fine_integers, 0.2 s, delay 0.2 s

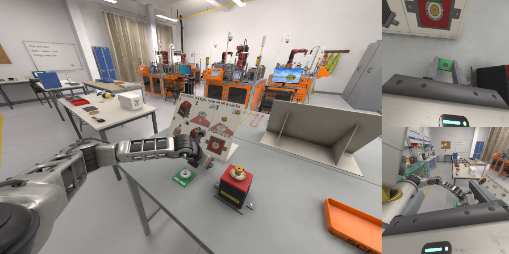R 270 -106 1299, 7 99 -7, 97 -5 24, 110. L 533 190 899, 61 -21 -76, -32 -95 1, 31. Base. Camera 120 45 1305, 77 43 -47, 49 -87 0
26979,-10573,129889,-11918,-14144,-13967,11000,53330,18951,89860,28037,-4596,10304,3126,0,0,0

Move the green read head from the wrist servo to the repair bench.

26984,-10579,129875,-11915,-14139,-13964,11000,53323,19009,87432,27987,-4701,10306,2126,0,-2,0
